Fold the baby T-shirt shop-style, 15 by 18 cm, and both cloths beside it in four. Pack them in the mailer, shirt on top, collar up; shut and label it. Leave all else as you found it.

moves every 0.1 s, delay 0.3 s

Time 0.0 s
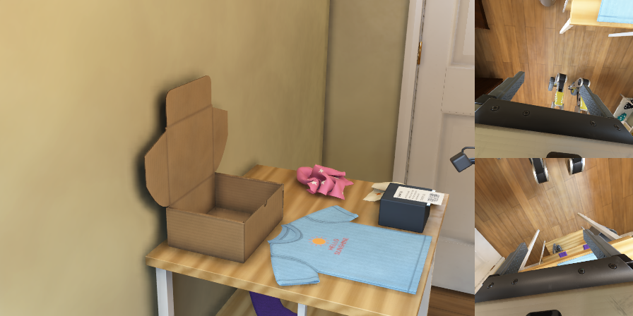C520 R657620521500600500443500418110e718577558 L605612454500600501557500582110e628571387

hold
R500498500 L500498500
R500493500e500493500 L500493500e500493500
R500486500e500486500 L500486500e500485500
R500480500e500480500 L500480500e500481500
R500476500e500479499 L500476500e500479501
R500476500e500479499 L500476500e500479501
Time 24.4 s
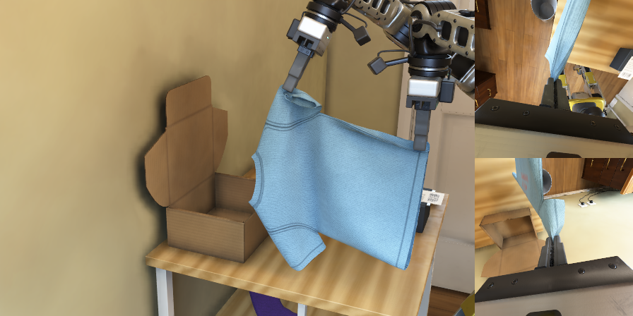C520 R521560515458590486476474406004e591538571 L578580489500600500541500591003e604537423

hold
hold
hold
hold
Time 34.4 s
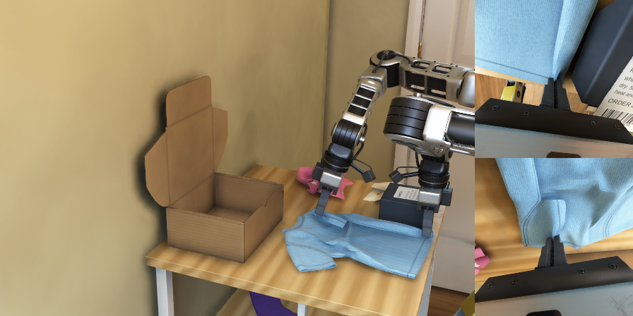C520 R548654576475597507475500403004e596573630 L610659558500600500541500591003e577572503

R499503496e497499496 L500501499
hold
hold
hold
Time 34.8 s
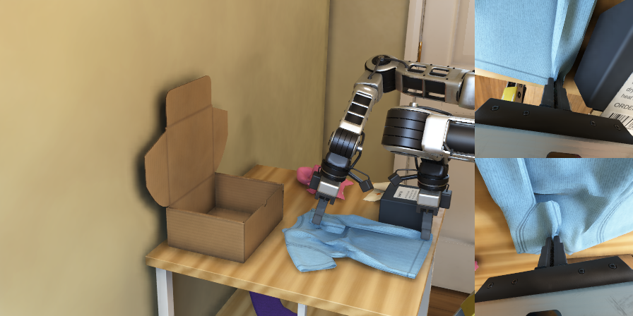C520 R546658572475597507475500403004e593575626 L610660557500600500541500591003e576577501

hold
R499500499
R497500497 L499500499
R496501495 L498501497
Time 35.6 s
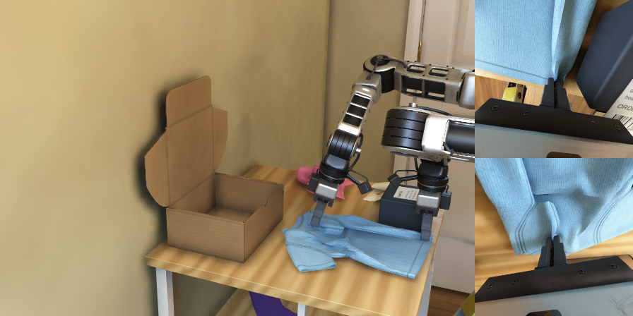C520 R545658570475597507475500403004e592575624 L609660556500600500541500591003e576576500

R497499493500500500513 L497500493500500500512
R498499493 L496500492
R499499492500500500510 L496500492500500500510
R498499492 L496499492
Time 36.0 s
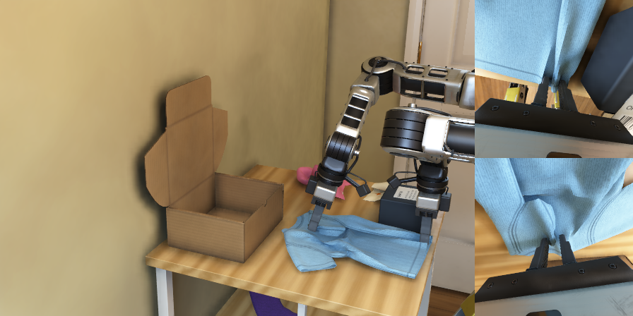C520 R543658567475597507475500403035e590575621 L608660554500600500541500591031e575576498

R498498492 L496498492
R498494492 L496496492
R498489492 L496493492
R498485491 L495490492
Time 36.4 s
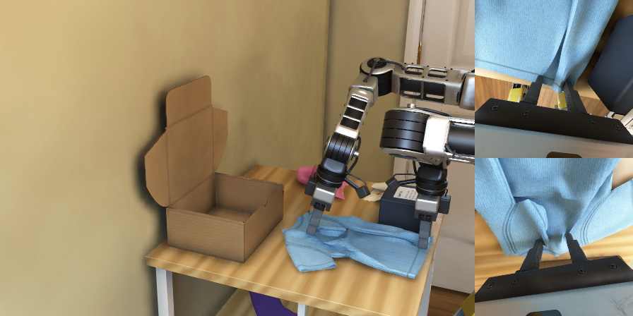C520 R543658564475597507475500403046e588575618 L607660550500600500541500591042e573575495

R499484489500500500497 L495488491500500500497
R498484486500500500497 L493486489
R496485484500500500497 L492484486
R495487482 L490484483
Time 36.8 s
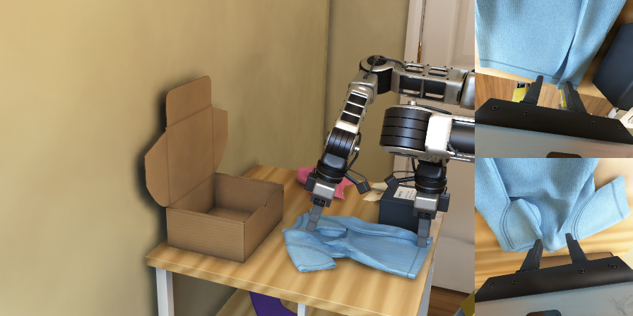C520 R542652560475597507475500403046e587573616 L605656547500600500541500591041e572573490

R495488479 L489486481499500499496
R495493477500499499500 L488491479
R493498477499499498496 L488496478500500500500
R493503476499499496500 L488500478
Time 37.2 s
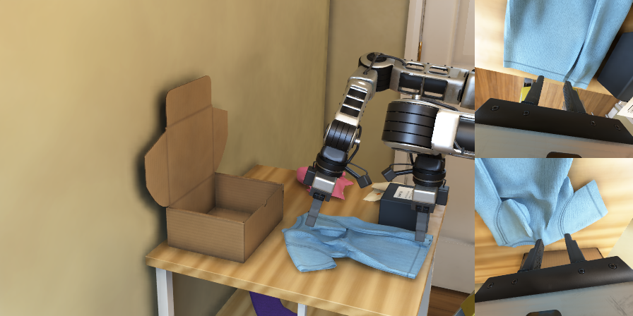C520 R540646552475597507475500403042e585571611 L601650540500600501541500591035e571568482

R493505475499498495500 L487502477500500500496
R492509473499498495500 L486505476
R491511473498499496497 L487507476
R493512478498499497500 L489507480
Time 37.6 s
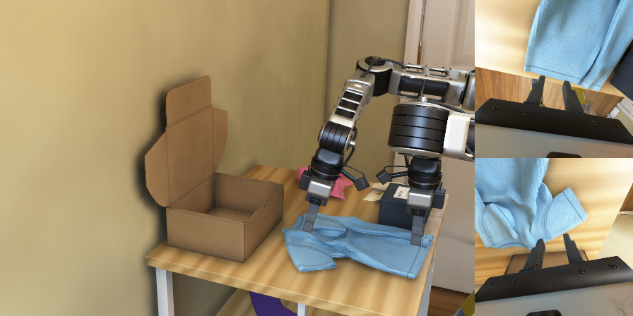C520 R537646542479598505476500403038e581572602 L595648530500600500541499591031e570566470

R495510484499499498500 L492507485
R497505491 L496504492
hold
R500500501500500500500
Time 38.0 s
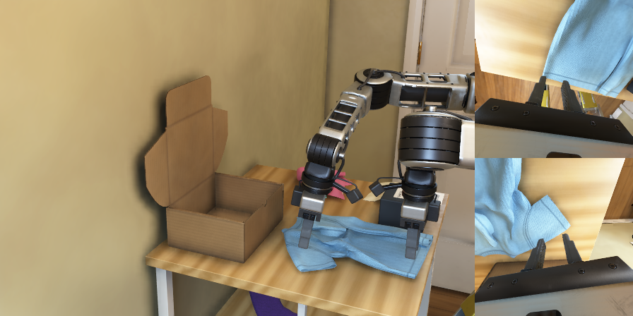C520 R534650531485599503478500402035e578577590 L590651521500600501541499591031e571567458

hold
R500501500
R500503500 L500503500
R500505499 L500506500e500500505
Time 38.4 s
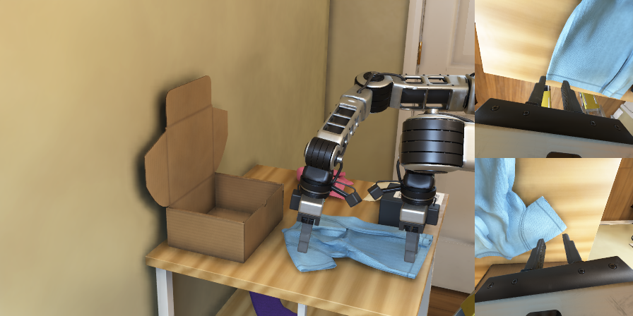C520 R534651530486599503478500402035e578578587 L590651520500600500541500591031e571567456

R499508499500501500500 L500509500
R499511499500501500497 L500510501
R499512498500501500500 L500512500
R500512498500501500500 L500512500
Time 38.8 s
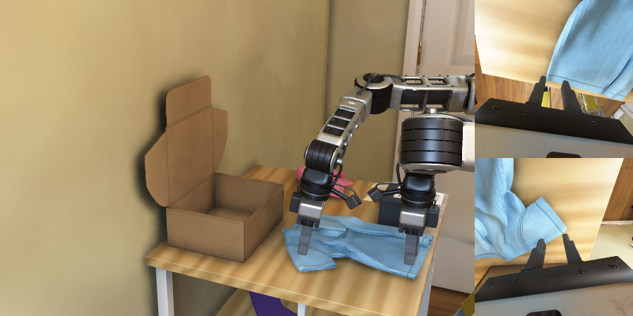C520 R534653530486599503478500402035e578579587 L590653520500600500541500591031e571567457

R500512498500501500500 L500511500
R499512499500501500500 L500511500
R499510499500501500500 L500509500
R499507499 L500507501
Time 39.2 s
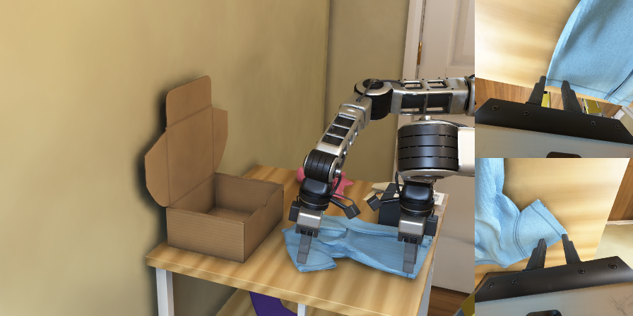C520 R533658529486599503477500403032e578582585 L590658520500600500541500591031e570570458

L500504501500500500497
hold
hold
hold
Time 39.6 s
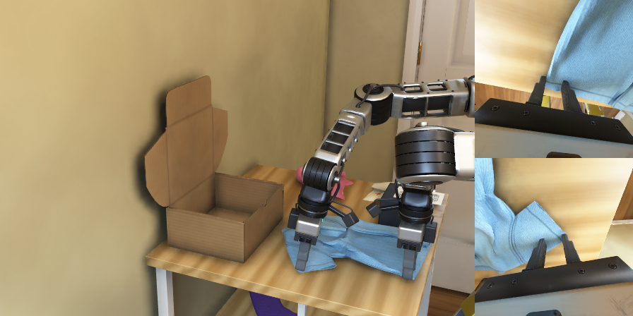C520 R533662528486599504475500403032e578585584 L590662520500600500541500591031e570573459

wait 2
R501501501500500500494 L500501500499500500496
R501501502500500500490 L501501501499500500490
R501501503 L501502502
R500501503500500500494 L501502502500500500497
R500501504 L501502502
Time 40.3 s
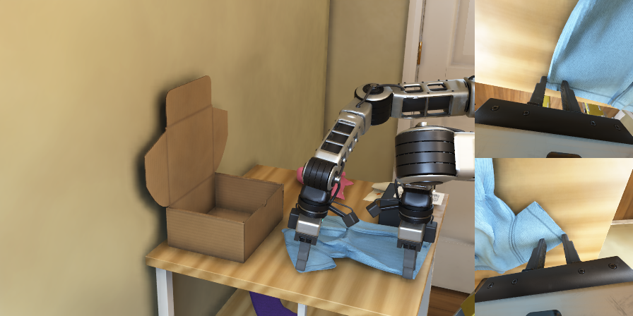C520 R533662528486599503475500403030e578585584 L590662520501600500541500591024e570573459

R501501504500501500496 L501502502500500500496
L501502503
R500501503500500500497 L501501502500500500497
R500501504 L501502502
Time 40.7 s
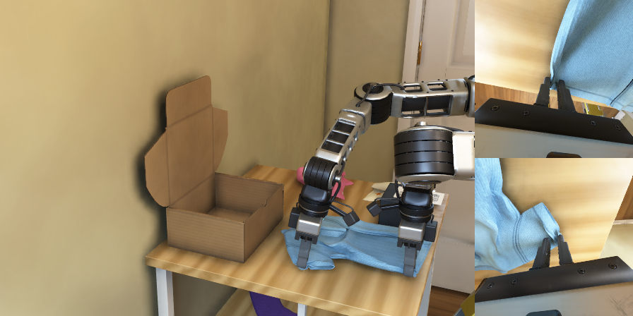C520 R533662530486599503476500403016e578584585 L590662521500600500541500591015e570573460

R500501504500500500495 L501502502500500500495
R501501503 L501501502
R501501503 L501502502
L501502502
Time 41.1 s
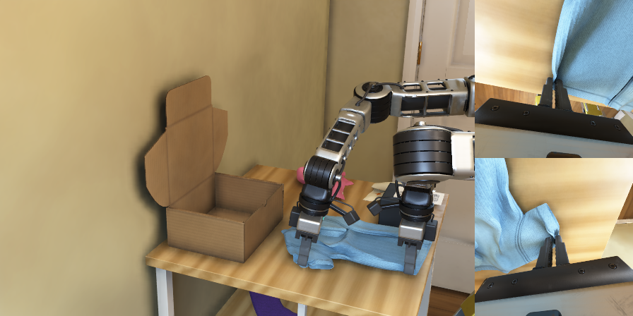C520 R534662531486599503475499403008e578584587 L590662522500600500541500591006e570574461

hold
hold
hold
R498498501 L501500499
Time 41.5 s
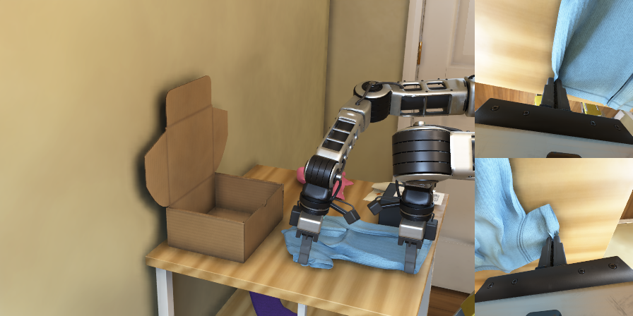C520 R534662532486599503475499403003e578584588 L591662523500600500541500591003e570574462

R497494502 L502499499
R496489503 L502497499
R496486503 L502495498
R496485503e499488500 L502494498
R496485504e499489501 L502494499
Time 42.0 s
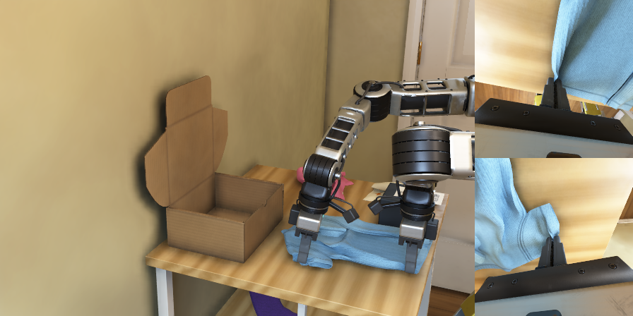C520 R533660532486599503475500403003e578584588 L591661523500600500541500591003e570574462

R497486504 L502494499
R498486504 L502494500
R499486505501501500500 L502494500
R500486506 L502495500
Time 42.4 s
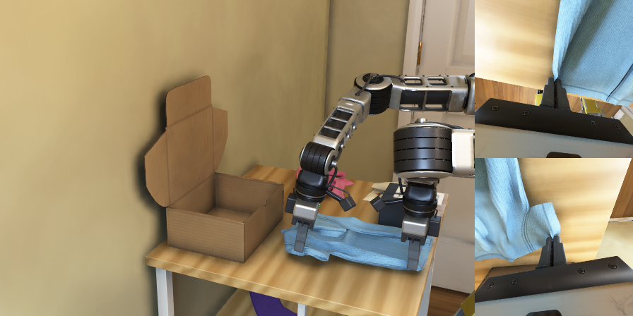C520 R532654533486599503475500403003e578579589 L592659522500600500541500591003e570572461

R500486507500501499500 L502495501
R501487508 L502495502
R502487510500501500500 L502495502
R502487510 L502495502
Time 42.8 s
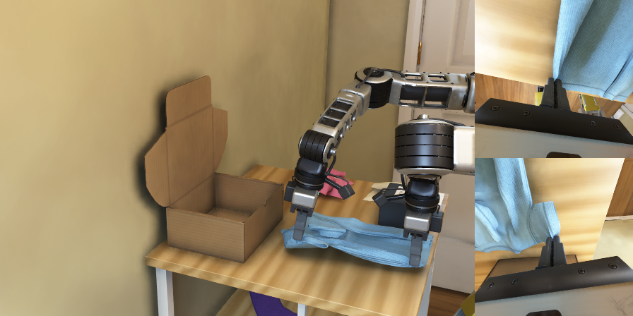C520 R531648536486599504474500403003e579576591 L593656522500600500541500591003e570571461

R503487510500501500500 L502495502
R503488511 L501495502
R503490509500501500500 L501496502
R502494506 L501497502
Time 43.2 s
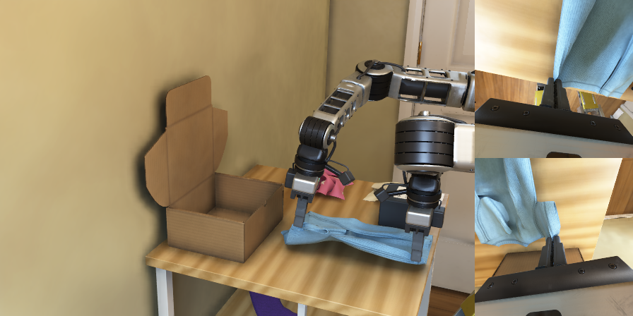C520 R532642540486599504473500404003e580572595 L594654523500600500541500591003e570569461

R501497503
hold
hold
hold
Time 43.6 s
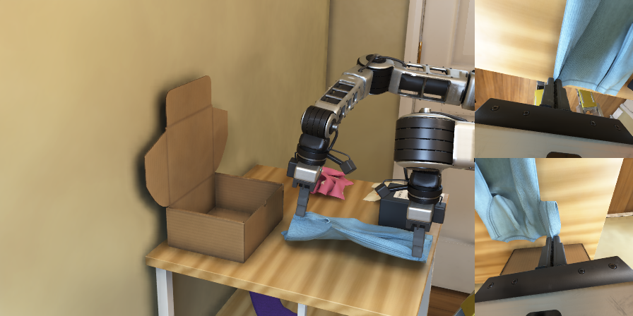C520 R533638543487599504472500404003e581570600 L594652524500600500541500591003e570568462

hold
R501500504 L501500501
R503500508500501500500 L502500502
R505500512500502500500 L502501504
R507501514500502500500 L502501505
R507502515500502500500 L502501505
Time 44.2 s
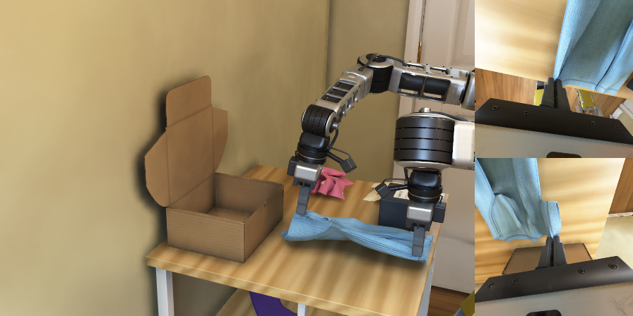C520 R534637545487599504472500404003e581570600 L594652524500600500541500591003e570568462

R507502516500502500500 L502502505
R507502516500502500500 L502502505
R507502515500502500500 L503502504
R507503514500502499500 L503502504
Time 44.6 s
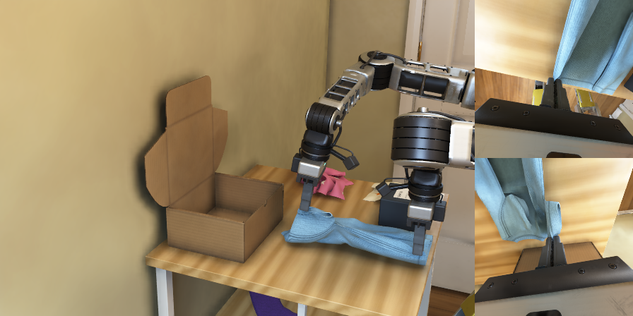C520 R536638551486599504469500405003e583569606 L595653526500600500541500591003e570569465

R506504514500502499500 L502502504
R506506514500503500500 L502502505e500498507
R507508514500503500500 L502503505
R507509514500503500500 L502503505
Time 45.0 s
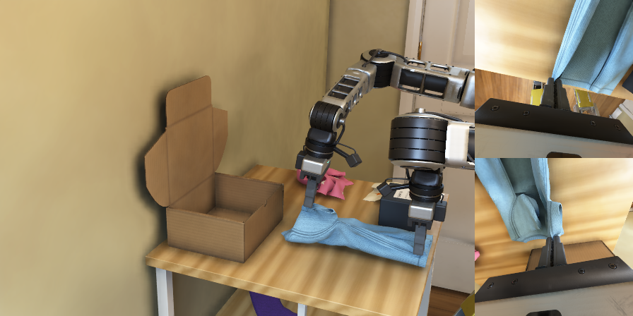C520 R539639558487599504466500406003e586569613 L596654528500600500541500591003e570570467

R506510513500503500500e505500509 L502503504
R506511512 L502503504
R506511512500502500500 L502504503
R506512511500503500500 L501505503
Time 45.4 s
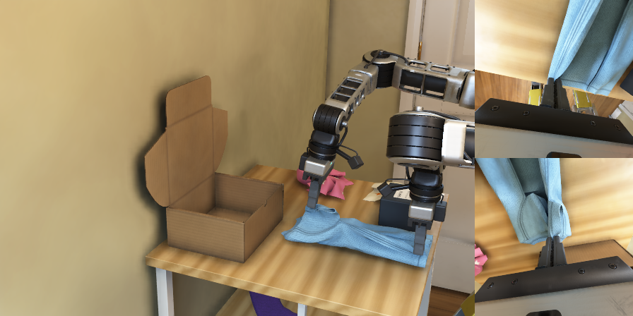C520 R542643564487599505462500408003e589570618 L597655530500600500541500591003e570570470

R505511511501504500500 L501504503
R505512510501504500500 L501504502
R505513510500504500500 L501505502
R504514509500503500500 L501506502
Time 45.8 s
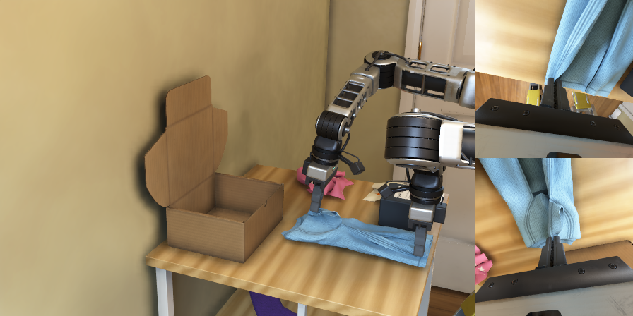C520 R545648569487599506458500409003e591572622 L598657532500600500541500591003e569571472

R504514508500503500500 L501506502
R503511506500503500500 L501505501
R502508505500502500500 L500503501
R501504503 L500502500
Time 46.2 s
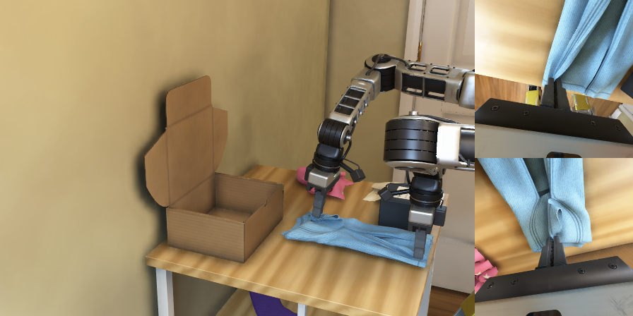C520 R547653573488599507453500411003e592574625 L598659533500600500541500591003e569573474

L500501500
hold
hold
hold
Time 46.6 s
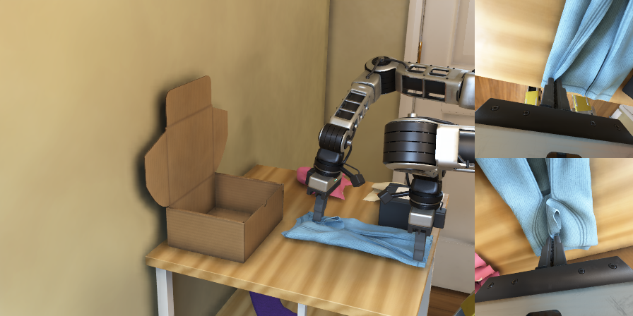C520 R548656575488599507451500413003e593576626 L598660533500600500541500591003e569574475

R500501501500500500510 L501500502500500500510
R501501502500500500518 L502500503500500500515
R502501504 L502501505
R503501506500500500514 L503501506500500500512
R503501507 L503500506
R503500507500500500506 L503500506500500500506
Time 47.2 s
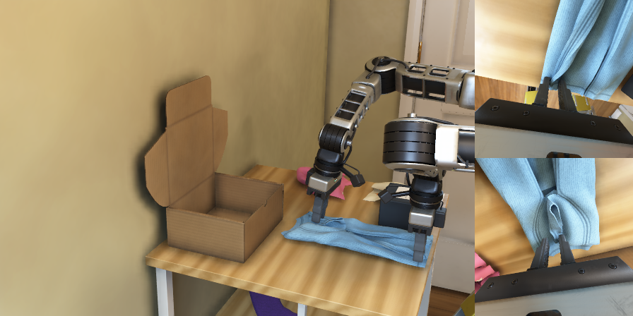C520 R548657575488599507451500413021e593576626 L599660533500600500541500591018e569574475

R504500508 L503500506
R504500509 L502500506
R505500509 L502500506
R506500510 L503500506
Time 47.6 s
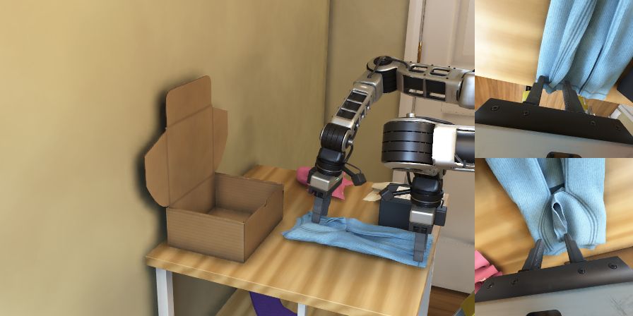C520 R549657578488599507451500413041e595576628 L600660536500600500541500591036e570575478

R506500511 L503499506
R505500510 L503499505
R504499508 L502498504
R504496507 L501495504
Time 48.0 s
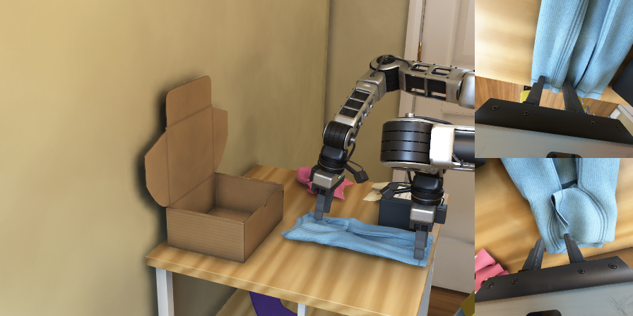C520 R551657582488599507451500413041e598576632 L601660539500600500541500591036e570576481

R503489505 L500489504
R502483504500501500500 L498483504
R501480503499504499500 L496479502500503500500
R501480503499507498497 L494479501500506500500
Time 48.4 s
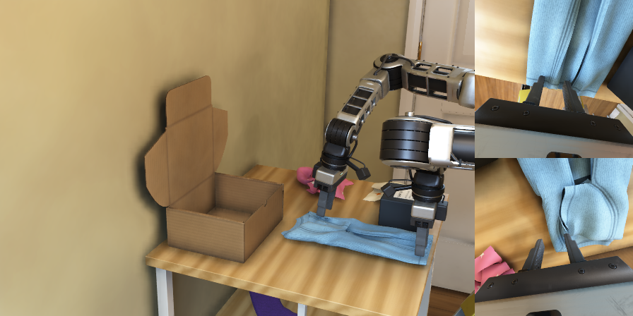C520 R553656586488599507451500413041e601575635 L602659541501600500541500591036e570575483

R500480504498510498500 L490478500500509500500
R500480504498511497500e503490501 L486476498500510500500
R499479503498512497500e502489500 L482475495500511500500
R498479503498512497500 L480475494500511500500
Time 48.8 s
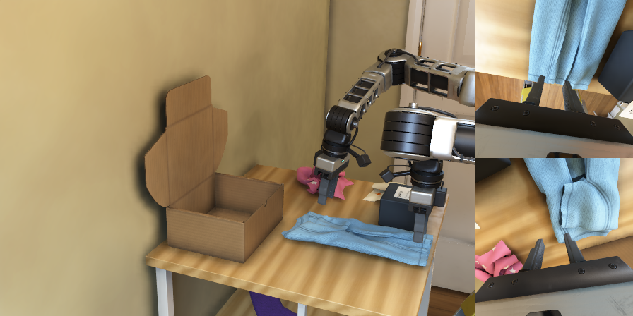C520 R554648587489599507446500416038e604572637 L600650542500600500545500589036e570571481

R498482503498510498500 L482479495500508500500
R498487502499507498500 L486485496500506500500
R498493501 L492492497e502493496
hold
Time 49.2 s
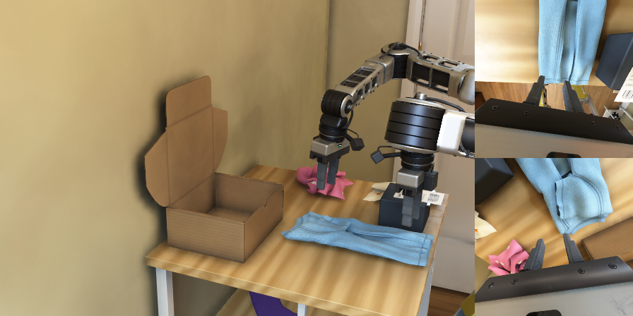C520 R554639589494600505432500427038e605568637 L593639540500600500559500581036e570565475

L500500500
hold
hold
B500500498
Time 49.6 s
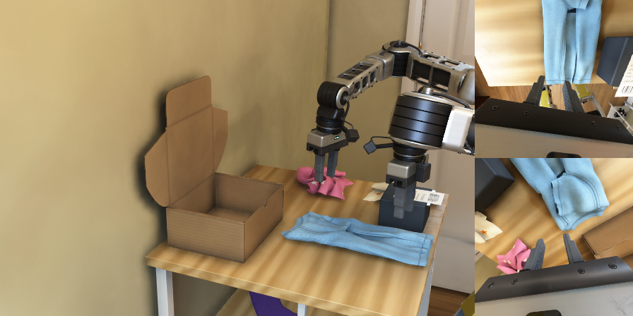C520 R553635590497600504428500431038e605567637 L589635539500600501563500577036e571563471

R499500499 L500500499 B500500496
R499500498 L500500498499499500500 B500500494
R498500496500499500500 L499500498 B500500492
R497501495 L499500497500499500500 B500500489
R496501494500498500500 L499500496500498500500 B500500486
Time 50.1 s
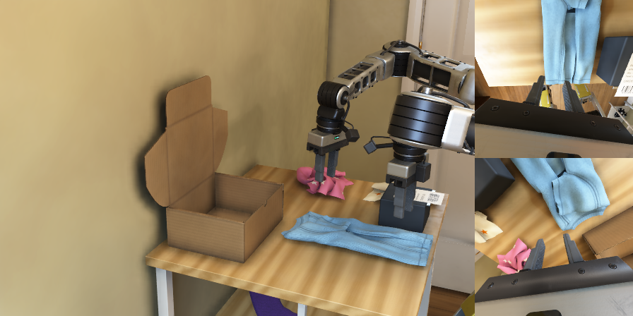C520 R553635590496600504427500431038e606567637 L589635539500600500564500577036e571563472

R495500493500498500500 L499500495500498500500 B500500484
R494500491500497500500 L499500494500498500500 B500500483
R493500489500497500500 L498500492500497500500 B500500481
R492500487500497500500 L498500491500496500500 B500500480
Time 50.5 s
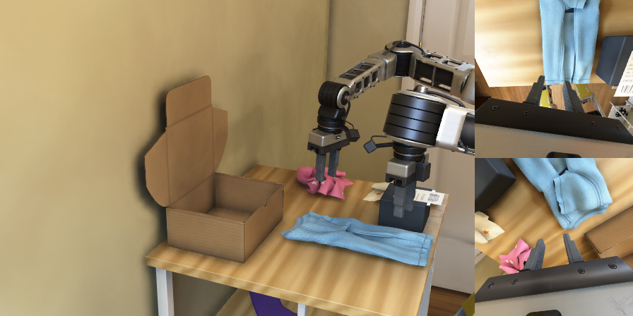C520 R554635591497600504426500432038e608567638 L589635540500600500565500576036e569562474

R492499486500496500500 L498500491500496500500 B500500479
R491499485500496500500 L498500491500496500500 B500500478
R491500485499496500500 L498500490500496500500 B500500477
R490501485499496500500 L497500490500496500500 B500500477
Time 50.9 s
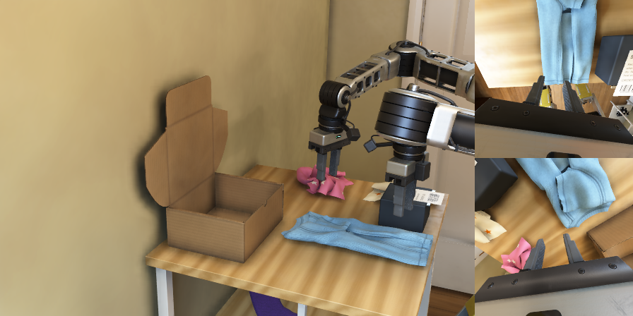C520 R555635593497600504426501433038e610567637 L590635541500600500565500576036e566562476

R490500484500496501500e487497487 L497500489500496500500 B500500477
R489500483500496501500 L497500489500496500500 B500500477
R489500483500495500500 L498500489500495500500 B500500478
R490500484500495500500 L498500489500495500500 B500500479
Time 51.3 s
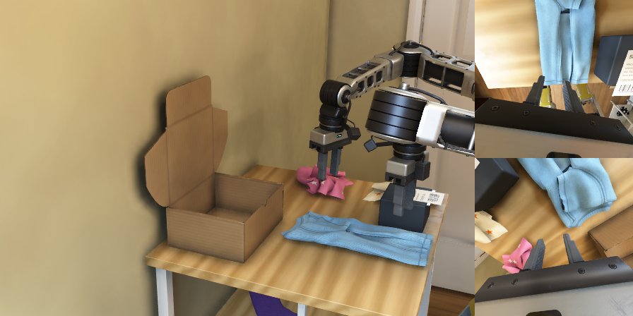C520 R556635594497600504425500434038e613567636 L590635542500600500566500575036e562562478

R490500484500496500500 L498500489500496500500 B500500481
R490500485500496500500 L498500489500496500500 B500500482
R491500486500496500500 L497500490500496500500 B500500483
R492500487500496500500 L498500492499497500500 B500500485
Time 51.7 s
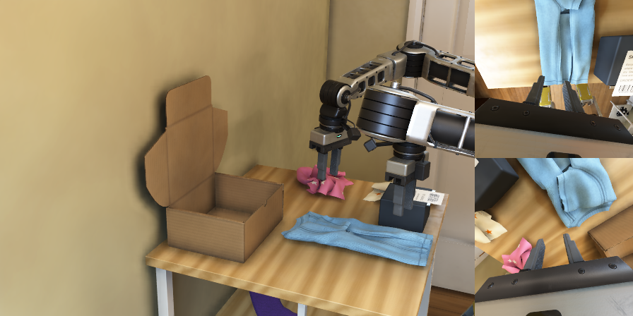C520 R555635593497600504425500434038e614567634 L590635542500600500566500575036e559562479

R493500488500497500500 L498500493499497500500 B500500488
R493500489500497500500 L499500493500497500500 B500500490
R494500490 L499500493500497500500 B500500492
R496500493500498500500 L499500495500498500500 B500500494
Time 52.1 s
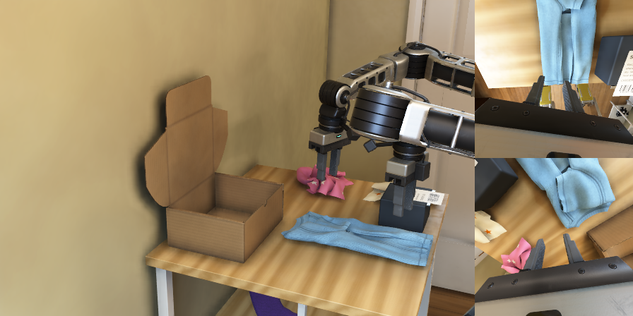C520 R555635593497600504426500433038e615567631 L590635541500600500566500575036e557562480

R496500494 L499500496500499500500
R497500495500499501500 L499500497500499500500
R497500496500499501500 L499500497500499500500
R498500498500499500500
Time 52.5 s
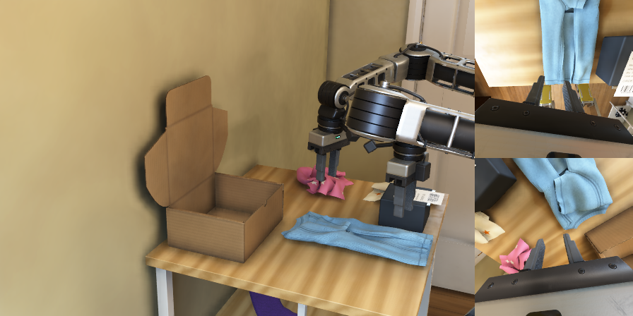C520 R554635591497600504427500432038e615568629 L590635540500600500564500576036e555562480

R499500499
L500500500
hold
hold
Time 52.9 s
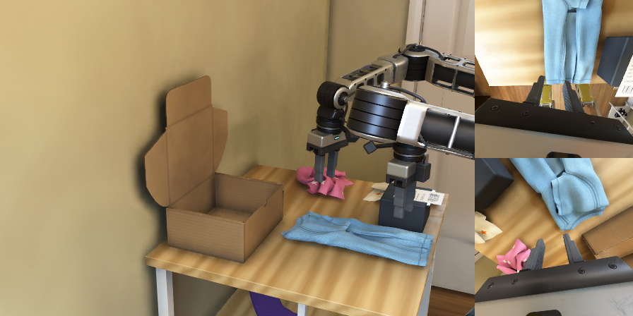C520 R553635590496600504428500431038e614568628 L589635539500600500564500577036e555562478

R500500500499503500500 L494500500500503500500
R499500500498507499500 L488500499501507501500
R498501500497511498500 L481500499502511501500
R499501499496513498497 L476500499502514501500
R499502499495514498500 L474500500502515501500
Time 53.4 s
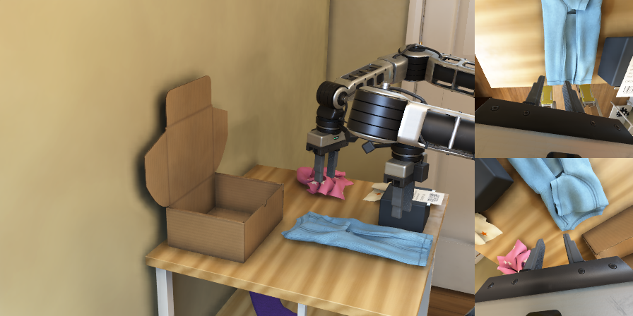C520 R553635589497600503425499433038e614568628 L587635539500600500566500575036e555562478

R498502500495515498500 L475500502502516501500
R498503500495515498500 L475500503502516501500
R498503500495514498500 L475500504502515501497
R499503499495514498500 L475499505502515502497
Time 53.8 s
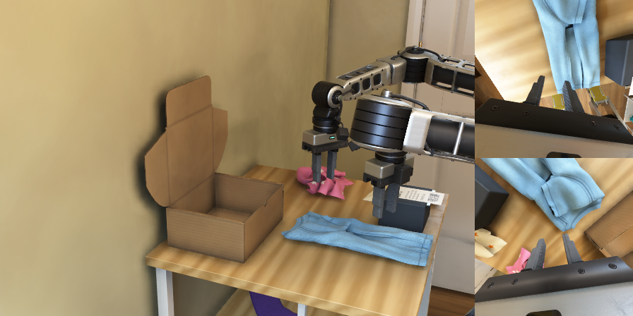C520 R552636589500600497414498450035e613570628 L577635539499600504580499559036e555564471

R498503499495515498500 L476499506502515502500
R498504499496515498500 L477500508502515501500e500500500
R498504499496514498500 L477501509502516501500
R498505499496514499500 L477501510503516501500
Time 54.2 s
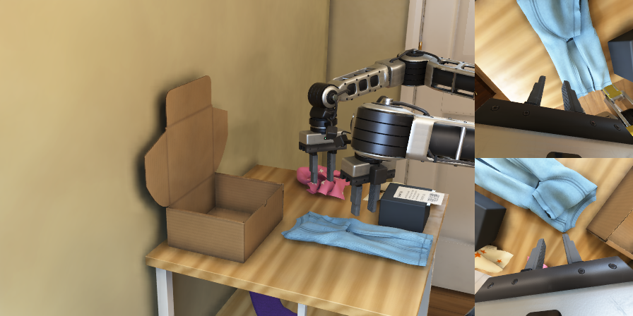C520 R551637589502599489404498471035e614572628 L566635541498600507592499539033e555566468

R498505499496514500500 L479502511503515500500
R498506499496513500500 L479504511502515500500
R498508499496513500500 L479508512502516500500
R497510498497513500500 L479512514502516500500
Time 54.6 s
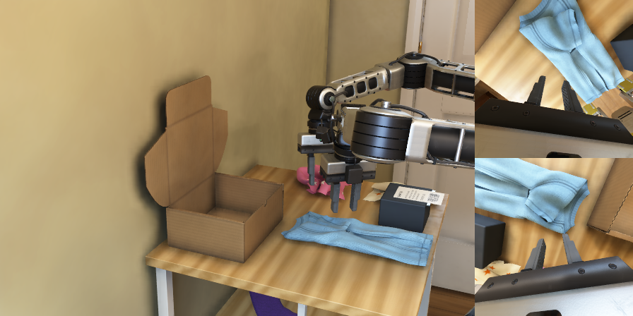C520 R550639589501598483400499492035e614574629 L556635545499599511599499516033e555567468

R497511497497513501500 L480515515502515501500
R497513497497513501500 L480517516502515501500
R497514498497513501500 L480518516502516500500
R497515498497513501500 L481520517502516500500e499514521
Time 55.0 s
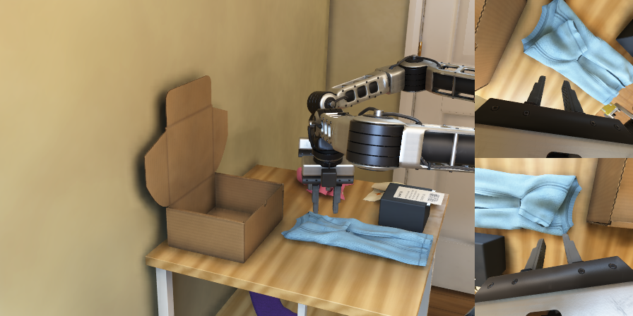C520 R549643588496597478401499513035e615576631 L547639550502599513600499492033e554572472

R497514497497513500500 L482521517502515500500e501513521
R497511497497510500500 L486517515502512500500
R498509498498507500500 L490513511501508500500
R499504500499504501500 L495506506501504501500
